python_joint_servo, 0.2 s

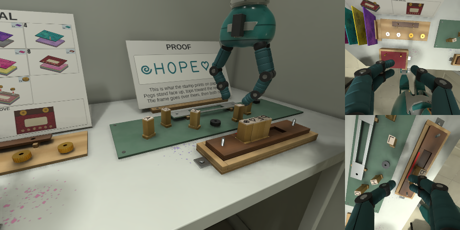R joints 130 87 -115 119 -77 68 26, 427 -293 901, -2 0 -100, -91 -42 2, 27, tips 0 -23 145, 12 20 146, -12 22 147. L joints 116 64 -62 109 -70 103 -15, 435 137 1057, 0 0 -100, 0 -100 0, 34, tips 0 26 145, 12 -25 146, -12 -25 146. Torso joints 421. Base. Camera 185 -39 990, 84 -39 -38, -42 -91 0
right.servo_j([2.261, 1.520, -2.010, 2.085, -1.347, 1.195, 0.454])
right.gripper.move(0.027)
right.move_thumb(0.000, -0.023, 0.145)
right.move_index(0.012, 0.020, 0.146)
right.move_middle(-0.012, 0.022, 0.147)
left.servo_j([2.022, 1.118, -1.090, 1.904, -1.227, 1.792, -0.266])
left.gripper.move(0.034)
left.move_thumb(0.000, 0.026, 0.145)
left.move_index(0.012, -0.025, 0.146)
left.move_middle(-0.012, -0.025, 0.146)
torso.move(0.421)
base.move(0.000, 0.000, 0.000)

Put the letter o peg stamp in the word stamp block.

right.servo_j([2.251, 1.326, -1.985, 1.925, -1.283, 1.166, 0.415])
right.gripper.move(0.029)
right.move_thumb(0.000, -0.024, 0.145)
right.move_index(0.012, 0.023, 0.146)
left.servo_j([2.021, 1.119, -1.089, 1.905, -1.226, 1.791, -0.265])
